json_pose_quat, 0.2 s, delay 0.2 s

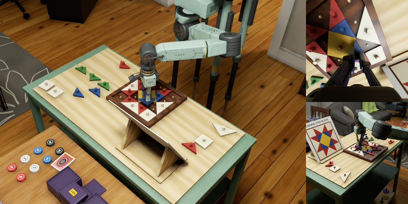R 641 115 904, -1 1 -100, 50 87 0, 10. Base. Camera 1541 945 2038, -54 -48 -69, -68 73 3
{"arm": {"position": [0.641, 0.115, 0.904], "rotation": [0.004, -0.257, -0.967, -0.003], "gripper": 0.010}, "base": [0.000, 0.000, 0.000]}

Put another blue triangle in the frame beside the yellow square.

{"arm": {"position": [0.640, 0.116, 0.896], "rotation": [0.000, -0.257, -0.967, 0.000], "gripper": 0.001}}
